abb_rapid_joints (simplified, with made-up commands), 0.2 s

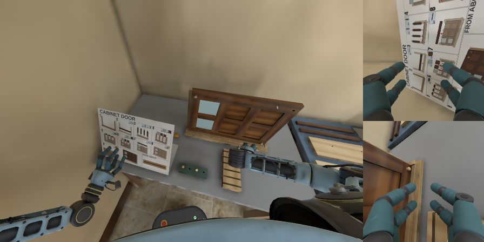R joints 12 65 -60 118 2 -97 -89, 353 -425 848, 28 -72 -64, -75 25 -61, 24, tips 19 -20 131, 19 20 131, -19 20 131, -19 -20 131. L joints 51 75 -121 115 89 65 -32, 412 247 936, 92 -38 0, 0 0 -100, 66, tips 18 41 131, 19 -41 131, -19 -41 131, -19 41 131. Torso joints 768. Base. Camera 128 -12 1463, 63 -10 -77, -16 -99 0
T_ROB_R: MoveAbsJ [12.4,65.4,-59.6,118.1,2.5,-97.5,-89.2], v10, fine, tool0;
T_ROB_R: g_MoveTo 24.3;
T_ROB_R: Set_thumb [18.7,-20.3,131.2];
T_ROB_R: Set_index [18.6,20.2,131.2];
T_ROB_R: Set_middle [-18.6,20.0,131.3];
T_ROB_R: Set_ring [-18.6,-20.2,131.2];
T_ROB_L: MoveAbsJ [50.6,74.7,-120.5,114.6,89.5,65.2,-32.1], v10, fine, tool0;
T_ROB_L: g_MoveTo 66.0;
T_ROB_L: Set_thumb [18.2,41.3,131.0];
T_ROB_L: Set_index [18.6,-40.9,131.1];
T_ROB_L: Set_middle [-18.6,-40.9,130.7];
T_ROB_L: Set_ring [-18.6,41.3,131.2];
Set_torso [767.7];
Set_base [0.0,0.0,0.0];

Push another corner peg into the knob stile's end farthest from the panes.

T_ROB_R: MoveAbsJ [13.4,64.6,-52.7,119.5,18.9,-98.3,-80.9], v150, fine, tool0;
T_ROB_R: Set_index [18.6,21.0,131.3];
T_ROB_R: Set_middle [-18.6,19.9,131.4];
T_ROB_L: MoveAbsJ [50.7,74.7,-120.5,114.6,89.5,65.2,-32.1], v10, fine, tool0;
T_ROB_L: g_MoveTo 65.8;
T_ROB_L: Set_thumb [18.2,41.1,131.0];
T_ROB_L: Set_index [18.6,-40.9,131.2];
T_ROB_L: Set_middle [-18.6,-41.9,130.7];
T_ROB_L: Set_ring [-18.6,41.2,131.3];
Set_base [-0.1,0.0,0.0];
